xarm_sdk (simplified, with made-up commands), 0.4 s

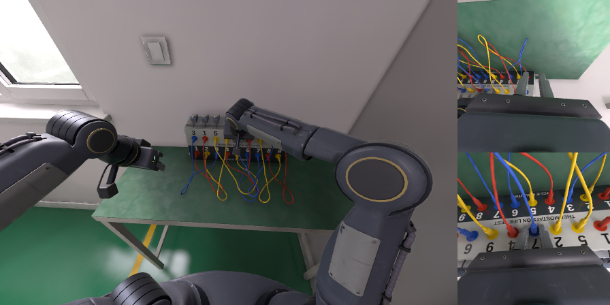R 580 -1 944, 56 1 -83, -1 100 1, 22. L 363 247 993, 49 -7 -87, 13 99 0, 22. Base. Camera 56 6 1334, 75 5 -66, 6 -100 0
right.set_servo_cartesian([580.5, -0.6, 944.0, 179.6, 34.4, -179.5])
right.set_gripper_position(167)
left.set_servo_cartesian([363.1, 247.3, 993.1, -179.8, 29.9, 172.7])
left.set_gripper_position(167)
base.move(0.0, 0.0, 0.0)

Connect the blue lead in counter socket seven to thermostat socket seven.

right.set_servo_cartesian([571.1, -1.0, 957.1, 179.7, 34.4, -179.5])
left.set_servo_cartesian([363.1, 247.0, 993.4, -179.8, 29.9, 172.7])
base.move(0.1, 0.0, 0.0)
